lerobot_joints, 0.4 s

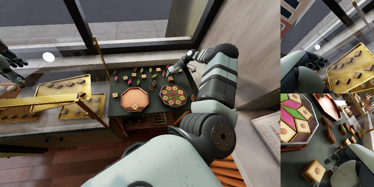R joints 114 55 -10 59 -43 -58 -89, 443 -497 26, 1 -1 -100, 35 94 0, 28, tips 13 11 104, 13 67 106, 5 36 62, -9 34 55. L joints 163 30 54 105 66 -26 -19, 471 166 393, 0 0 -100, -100 0 0, 81, tips 13 10 103, 18 -89 104, 3 -89 105, -11 -90 102. Torso joints 837. Base. Head -30 58. Camera 113 -36 616, 46 -26 -85, -50 -87 0
{"right_j1.pos": 113.7, "right_j2.pos": 55.3, "right_j3.pos": -10.1, "right_j4.pos": 59.0, "right_j5.pos": -42.9, "right_j6.pos": -58.0, "right_j7.pos": -89.1, "right_grip.pos": 35, "right_thumb_x.pos": 12.8, "right_thumb_y.pos": 11.5, "right_thumb_z.pos": 104.5, "right_index_x.pos": 12.7, "right_index_y.pos": 67.4, "right_index_z.pos": 105.6, "right_middle_x.pos": 5.5, "right_middle_y.pos": 36.4, "right_middle_z.pos": 62.4, "right_ring_x.pos": -8.6, "right_ring_y.pos": 34.2, "right_ring_z.pos": 54.9, "left_j1.pos": 163.2, "left_j2.pos": 29.6, "left_j3.pos": 53.8, "left_j4.pos": 104.8, "left_j5.pos": 66.2, "left_j6.pos": -25.7, "left_j7.pos": -19.5, "left_grip.pos": 100, "left_thumb_x.pos": 12.6, "left_thumb_y.pos": 10.3, "left_thumb_z.pos": 103.3, "left_index_x.pos": 17.8, "left_index_y.pos": -89.0, "left_index_z.pos": 104.3, "left_middle_x.pos": 3.3, "left_middle_y.pos": -89.5, "left_middle_z.pos": 105.3, "left_ring_x.pos": -10.6, "left_ring_y.pos": -90.1, "left_ring_z.pos": 102.1, "t1.pos": 837.2, "forward.pos": 0.0, "left.pos": 0.0, "turn_left.pos": 0.0, "pan.pos": -29.9, "tilt.pos": 58.1}

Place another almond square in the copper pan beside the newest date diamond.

{"right_j1.pos": 110.1, "right_j2.pos": 55.6, "right_j3.pos": -7.4, "right_j4.pos": 57.5, "right_j5.pos": -42.5, "right_j6.pos": -57.5, "right_j7.pos": -89.8, "right_grip.pos": 21, "right_thumb_x.pos": 12.9, "right_thumb_y.pos": 19.2, "right_thumb_z.pos": 104.5, "right_index_x.pos": 12.7, "right_index_y.pos": 59.2, "right_index_z.pos": 105.6, "right_middle_x.pos": 5.5, "right_middle_y.pos": 36.4, "right_middle_z.pos": 62.6, "right_ring_x.pos": -8.6, "right_ring_y.pos": 34.1, "right_ring_z.pos": 54.6, "left_j1.pos": 163.2, "left_j2.pos": 29.7, "left_j3.pos": 53.8, "left_j4.pos": 104.9, "left_j5.pos": 66.2, "left_j6.pos": -25.7, "left_j7.pos": -19.5, "left_grip.pos": 100, "left_thumb_x.pos": 12.6, "left_thumb_y.pos": 10.3, "left_thumb_z.pos": 103.3, "left_index_x.pos": 17.8, "left_index_y.pos": -89.0, "left_index_z.pos": 104.3, "left_middle_x.pos": 3.3, "left_middle_y.pos": -89.5, "left_middle_z.pos": 105.3, "left_ring_x.pos": -10.6, "left_ring_y.pos": -90.1, "left_ring_z.pos": 102.1, "t1.pos": 837.3, "forward.pos": 0.1, "left.pos": 0.1, "turn_left.pos": 0.0, "pan.pos": -29.9, "tilt.pos": 58.1}
